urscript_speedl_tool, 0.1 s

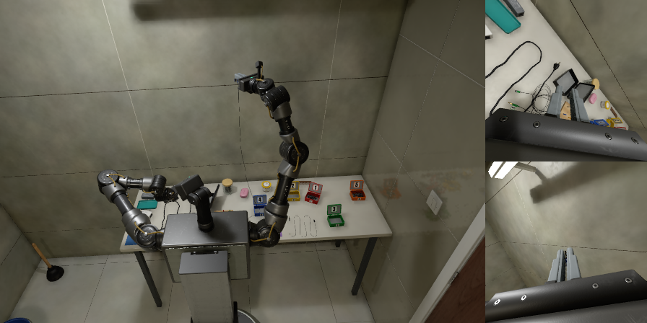R -40 541 1330, -57 2 82, 82 0 57, 5. L -437 1252 1319, 13 67 73, 78 -52 35, 16. Base. Camera 2318, -2 61 79, 100 4 0

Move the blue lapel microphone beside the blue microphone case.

speedl(in_tool([-0.134, 0.102, -0.065, 0.21, -0.55, -0.05]), a=5) # right
rq_move(255) # right
speedl(in_tool([0.000, 0.000, 0.000, 0.00, 0.00, 0.00]), a=5) # left
rq_move(218) # left
set_base([0.000, 0.000, 0.00])
